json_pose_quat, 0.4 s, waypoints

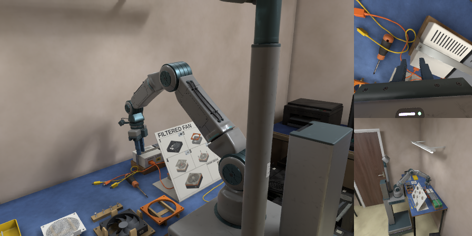R 633 10 123, -7 -4 -100, 52 -86 0, 29. Base. Camera -327 590 612, 73 -62 -28, -66 -75 -3
{"arm": {"position": [0.633, 0.010, 0.123], "rotation": [0.008, 0.963, 0.268, -0.037], "gripper": 0.029}, "base": [0.000, 0.000, 0.000]}

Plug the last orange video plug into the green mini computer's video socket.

{"arm": {"position": [0.675, 0.167, 0.122], "rotation": [0.001, 0.876, 0.482, -0.006]}}
